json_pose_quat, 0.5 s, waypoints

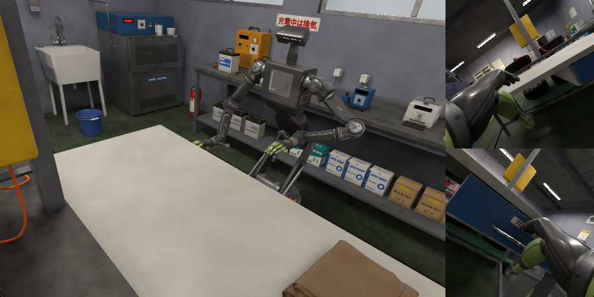R 588 -188 689, 77 3 -63, 63 2 77, 96, tips 15 -12 123, 21 106 124, 5 106 125, -13 107 121, -28 104 102. L 416 230 821, 71 -10 -69, -70 -2 -71, 96, tips 15 12 123, 21 -104 125, 4 -106 125, -12 -107 122, -28 -104 102. Base. Camera 1542 953 1549, -63 -61 -47, -72 69 8
{"right": {"position": [0.588, -0.188, 0.689], "rotation": [0.296, 0.629, 0.649, 0.309], "gripper": 0.096, "thumb": [0.015, -0.012, 0.123], "index": [0.021, 0.106, 0.124], "middle": [0.005, 0.106, 0.125], "ring": [-0.013, 0.107, 0.121], "little": [-0.028, 0.104, 0.102]}, "left": {"position": [0.416, 0.230, 0.821], "rotation": [0.237, -0.645, 0.657, -0.311], "gripper": 0.096, "thumb": [0.015, 0.012, 0.123], "index": [0.021, -0.104, 0.125], "middle": [0.004, -0.106, 0.125], "ring": [-0.012, -0.107, 0.122], "little": [-0.028, -0.104, 0.102]}, "base": [0.000, 0.000, 0.000]}

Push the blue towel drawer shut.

{"right": {"position": [0.601, -0.187, 0.687], "rotation": [0.289, 0.629, 0.654, 0.304], "index": [0.021, 0.107, 0.123], "middle": [0.006, 0.115, 0.125]}, "left": {"thumb": [0.015, 0.013, 0.123], "index": [0.021, -0.106, 0.124], "ring": [-0.013, -0.107, 0.122], "little": [-0.029, -0.105, 0.102]}}
